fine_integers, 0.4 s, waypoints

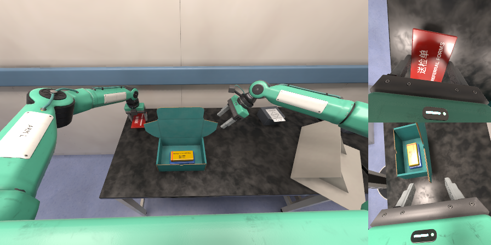R 582 -200 228, -2 58 -82, 100 2 -2, 71. L 753 280 60, -1 0 -100, 4 -100 0, 84. Base. Head -1 49. Camera 135 -3 727, 66 -2 -75, -3 -100 0
58167,-19962,22819,-18529,-18736,-5686,7129,75349,27961,5957,31390,551,-176,8403,0,0,0,-258,8508

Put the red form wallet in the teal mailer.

58140,-19961,22837,-18531,-18738,-5690,7129,74954,28085,11652,31401,292,-156,7406,2,-19,1,-258,8503
